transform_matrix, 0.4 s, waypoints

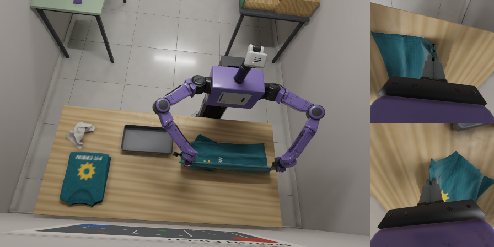R 516 -266 943, 4 1 -100, -100 -1 -4, 4. L 510 356 943, 4 0 -100, 100 1 4, 4. Base. Camera 851 -409 2479, -38 7 -92, -5 99 10
right matrix: 0.011 -0.999 0.035 0.516 -1.000 -0.011 0.006 -0.266 -0.006 -0.035 -0.999 0.943; gripper: 0.004
left matrix: -0.007 0.999 0.039 0.510 1.000 0.007 0.002 0.356 0.002 0.039 -0.999 0.943; gripper: 0.004
base: 0.000 0.000 0.000

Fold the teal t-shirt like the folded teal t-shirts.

right matrix: 0.011 -0.999 0.038 0.561 -1.000 -0.011 0.006 -0.266 -0.006 -0.038 -0.999 0.896; gripper: 0.000
left matrix: -0.006 0.999 0.040 0.555 1.000 0.006 0.002 0.356 0.001 0.040 -0.999 0.897
